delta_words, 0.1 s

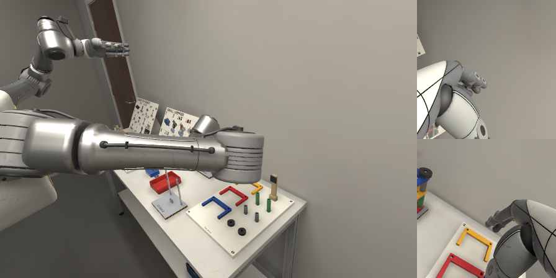R 34 484 801, -3 100 4, 78 0 63, 104, tips 9 -10 133, 26 112 135, 7 113 135, -11 43 71. L -354 -10 952, 99 11 11, 12 -12 -99, 104, tips 9 10 133, 25 -112 135, 7 -113 135, -11 -113 131. Base. Camera 684, -4 42 91, 100 9 0

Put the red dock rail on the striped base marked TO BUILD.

R down 1t501503501i500498501m500498500r501500500 L right 0 tipaway 0
